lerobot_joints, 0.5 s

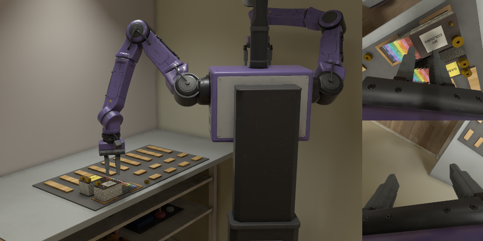R joints 143 19 60 81 102 113 -167, 484 -76 461, 0 0 -100, 0 100 0, 94. L joints 146 30 -71 132 79 -28 -122, 113 532 100, 0 1 -100, -22 97 1, 28. Torso joints 824. Base. Camera -1448 280 678, 97 -1 -24, -1 -100 -1
{"right_j1.pos": 142.6, "right_j2.pos": 19.2, "right_j3.pos": 60.3, "right_j4.pos": 81.4, "right_j5.pos": 101.9, "right_j6.pos": 112.7, "right_j7.pos": -167.1, "right_grip.pos": 100, "left_j1.pos": 145.8, "left_j2.pos": 30.4, "left_j3.pos": -70.7, "left_j4.pos": 132.5, "left_j5.pos": 78.8, "left_j6.pos": -28.0, "left_j7.pos": -121.8, "left_grip.pos": 30, "t1.pos": 823.9, "forward.pos": 0.0, "left.pos": 0.0, "turn_left.pos": 0.0}

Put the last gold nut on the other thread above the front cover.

{"right_j1.pos": 142.6, "right_j2.pos": 19.3, "right_j3.pos": 60.4, "right_j4.pos": 81.5, "right_j5.pos": 101.9, "right_j6.pos": 112.6, "right_j7.pos": -167.0, "right_grip.pos": 100, "left_j1.pos": 147.9, "left_j2.pos": 29.9, "left_j3.pos": -55.9, "left_j4.pos": 139.0, "left_j5.pos": 96.8, "left_j6.pos": -13.5, "left_j7.pos": -84.3, "left_grip.pos": 30, "t1.pos": 824.4, "forward.pos": 0.0, "left.pos": 0.0, "turn_left.pos": 0.0}
